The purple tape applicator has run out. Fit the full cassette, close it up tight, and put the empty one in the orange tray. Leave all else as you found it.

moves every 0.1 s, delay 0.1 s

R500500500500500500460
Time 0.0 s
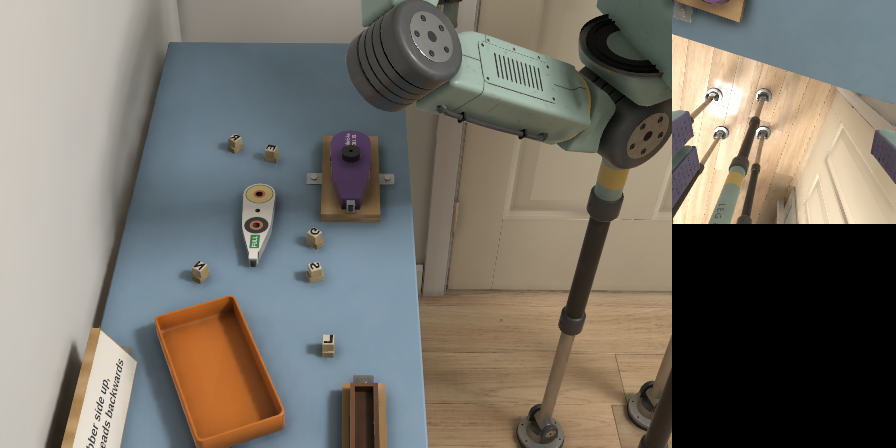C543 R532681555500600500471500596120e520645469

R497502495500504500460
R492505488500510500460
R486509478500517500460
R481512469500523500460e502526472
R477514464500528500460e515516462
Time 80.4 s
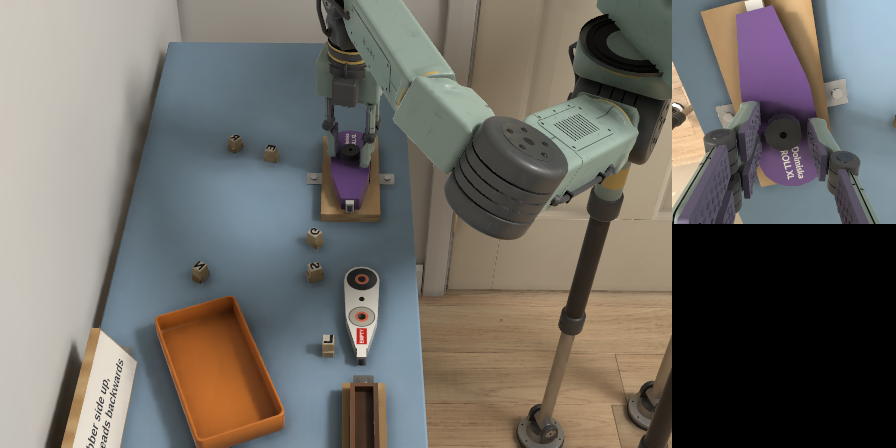C543 R507712516499600500401499513035e544656433

R500500500500444500500e502496500
R500500500500444500500e502497500
R500499499500445500500e500502499
R500500499500445500500e501500499
R500500500500444500500e499502499
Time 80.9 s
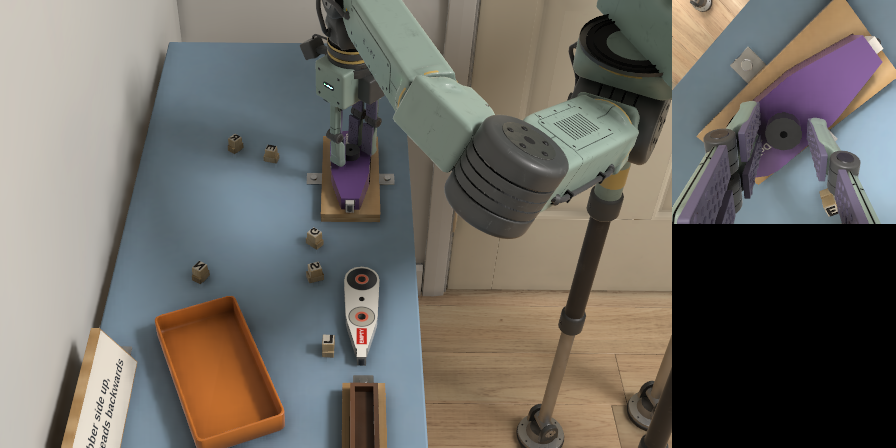C543 R507712516500600500438500421035e544656433

R500500500500444500500e499502500
R500500500500444500500e500501500
R500500500500444500500e499503499
R501499500500444500500e501497500
R501500500500443500500e501498500
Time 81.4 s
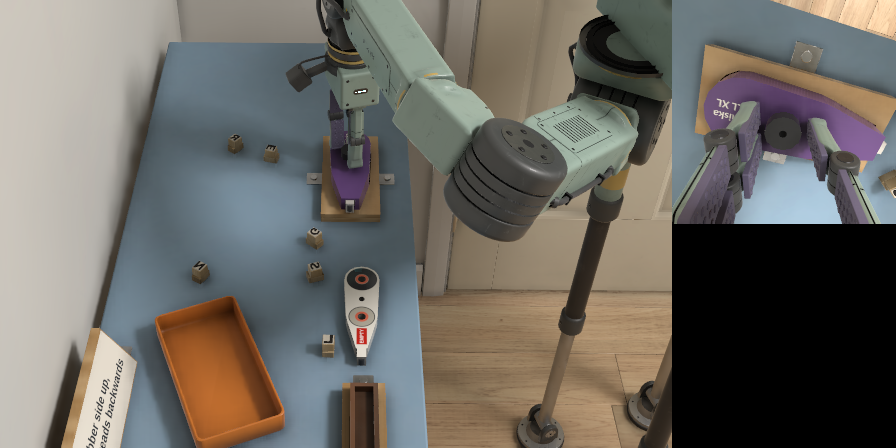C543 R507712516500600500536500407035e543657433

R500500500500446500500e502495501
R500500501501462500500
R500499500500485500500
hold
hold
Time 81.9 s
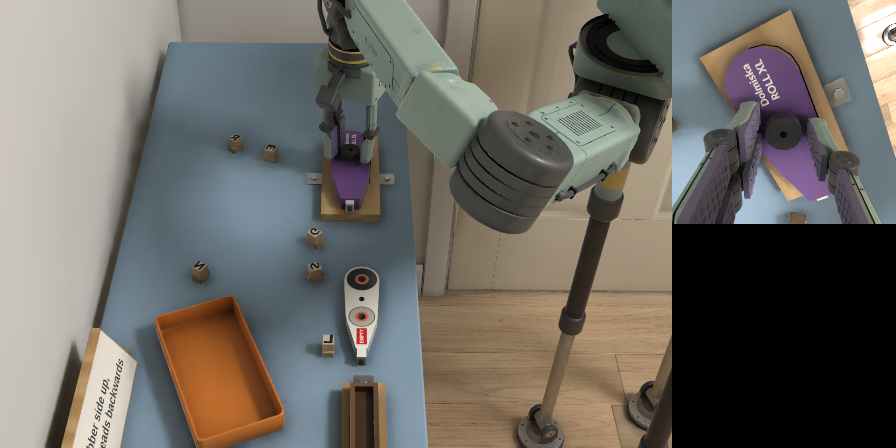C543 R507712516499600500590500457035e545654434

R500500500500500500485
hold
hold
hold
hold
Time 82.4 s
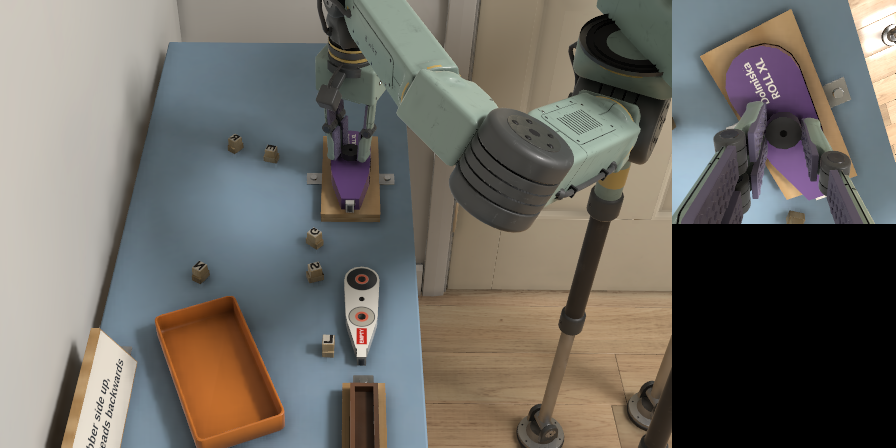C543 R507712516499600500590500457026e545654434

hold
R500500500500502500500
R500500500500519500500
R500501500500540500500e490523497
R500501500500552500500
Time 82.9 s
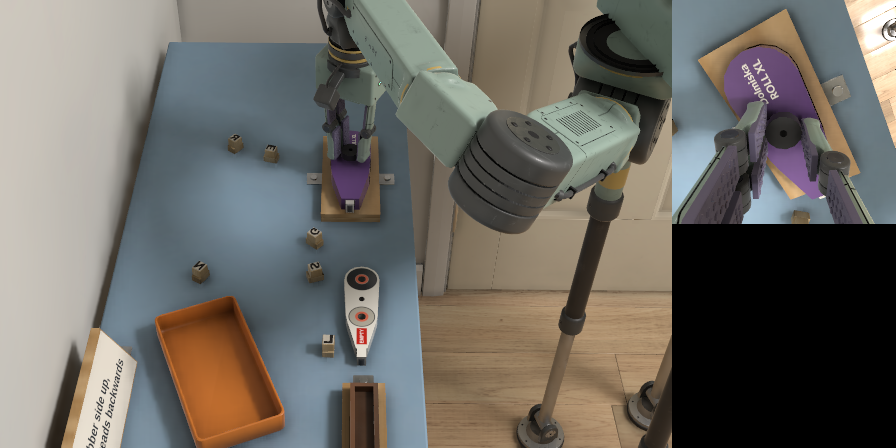C543 R507712516499600500585500447025e544655433

R499501500500555500500
R499501500500554500500
R500501500500554500500e496509500
R500501500500555500500
R500501500500555500500e500500500
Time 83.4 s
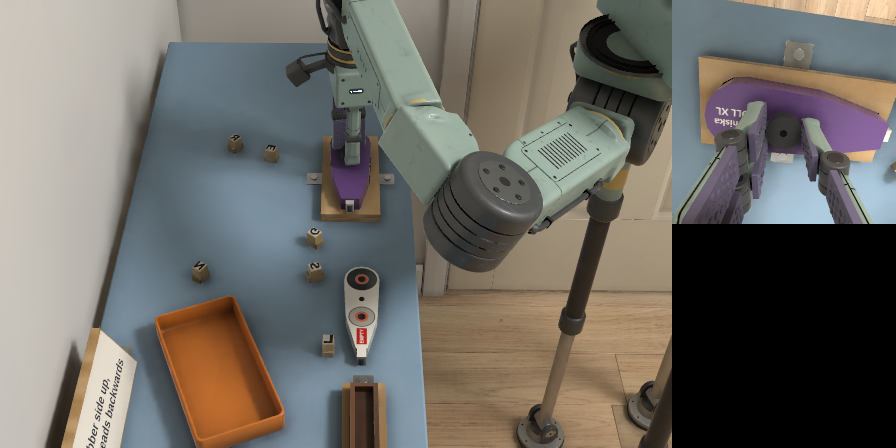C543 R507712516500600500502500400025e539666433

R499501500500555500500e502495500
R499501500500554500500e502495500
R500501500500555500500e500500500
R500501500500556500500e499502500
R500501500500554500500e499503500
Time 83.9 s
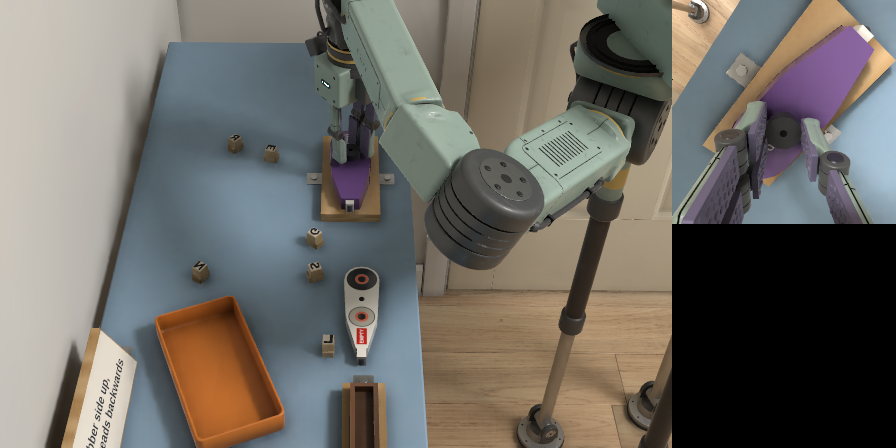C543 R507712516500600500416500446025e539666433

R500501500500556500500e500500500
R500501500500555500500e499501500
R500501500500555500500e500501499
R499501500500555500500e500501499
R499501500500555500500e500500500
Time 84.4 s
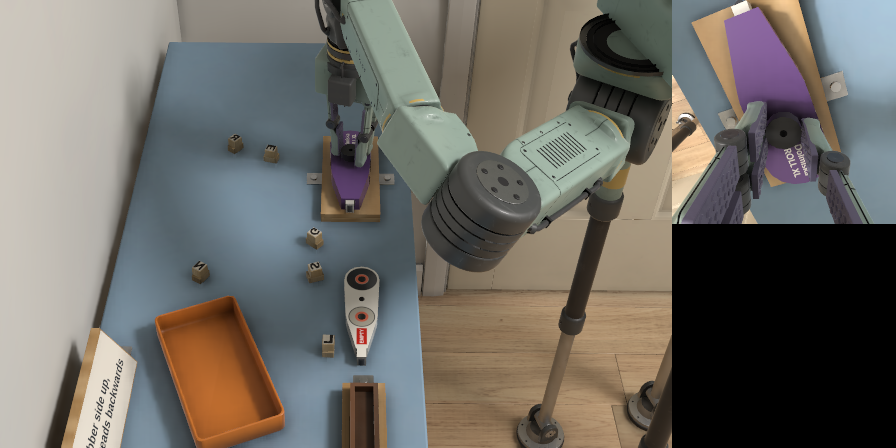C543 R507712516500600500410500543025e539667433

R500501500500554500500e500501499
R500501500500555500500e500501499
R500501500501556500500e500503499
R500501500501555500500e501501499
R500501500500554501500e503495499
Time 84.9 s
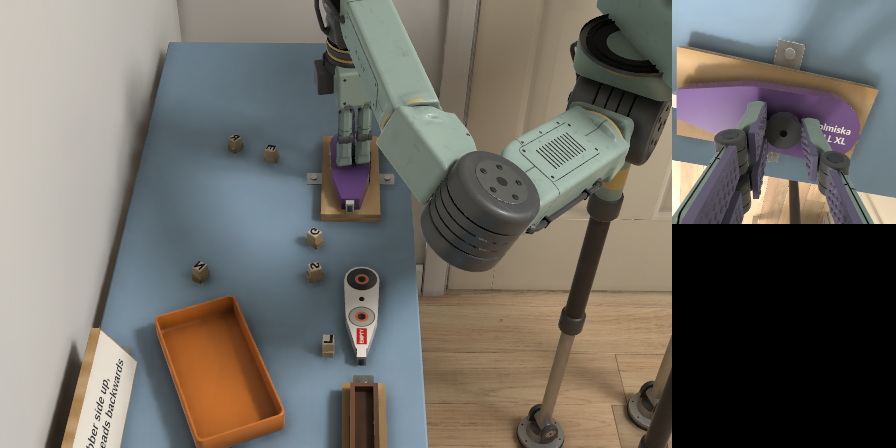C543 R507712516500600500490500600025e538667433

R500501500500555501500e501500499
R500501500500556500500
R500501500500555500500
R500501500500537500500
R500501500500515500500
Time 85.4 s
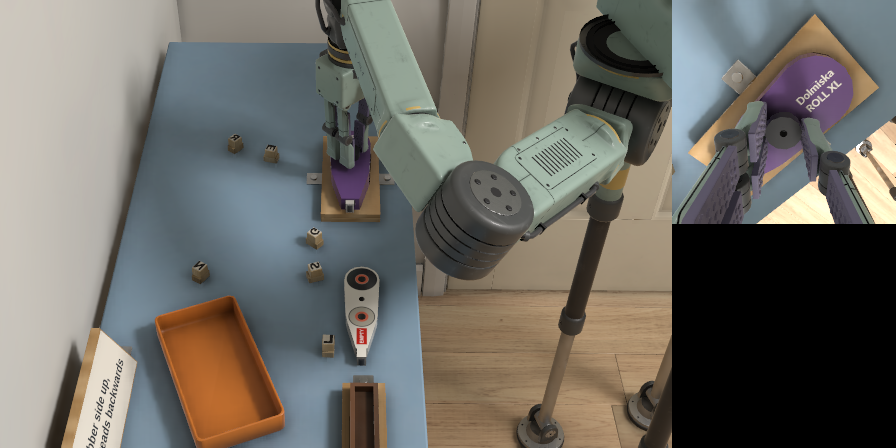C543 R507712516500600500579500561025e537671433

R500501501500503500500
hold
hold
R500500500
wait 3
R500500500500500500510
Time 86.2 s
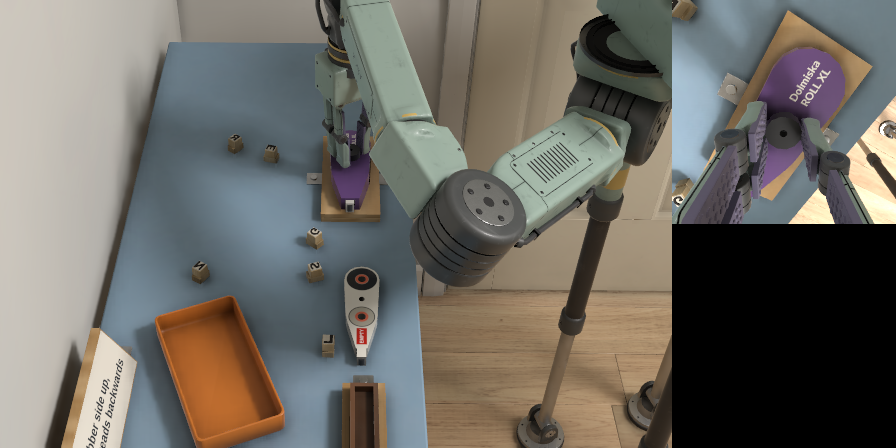C543 R507712516500600500587500550025e536673433

hold
hold
hold
R500500500500495500500
R500501500500475500500
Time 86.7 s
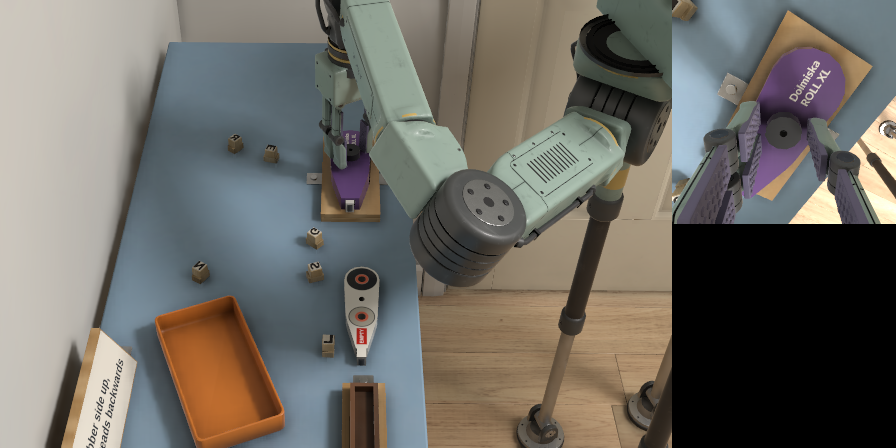C543 R507712516500600500587500550035e536673433

R500501500500455500500
R500500500500446500500
R499500500500445500500
R499500500501445500500e512474501
R500500500501444500500
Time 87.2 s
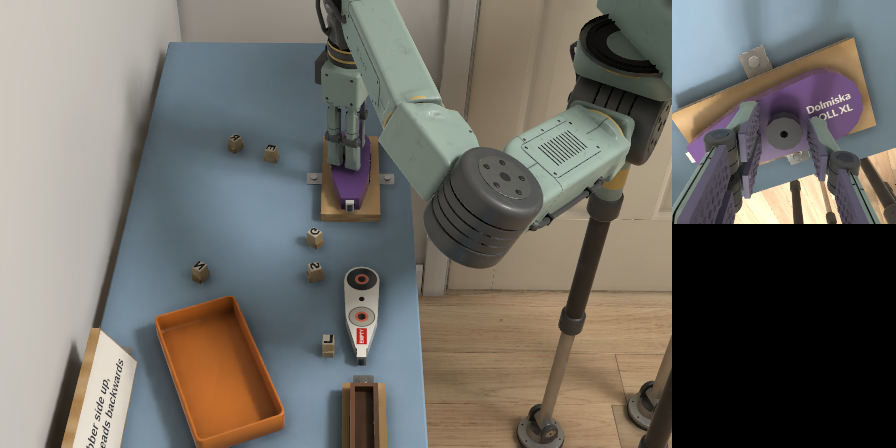C543 R507713516500600499529501596035e540664433

R500500500500444500500e510479502
R500500500500444500500e505490501
R500500500500445500500e499502500
R500499500501445500500e501501499
R499500500500446500500e499503499
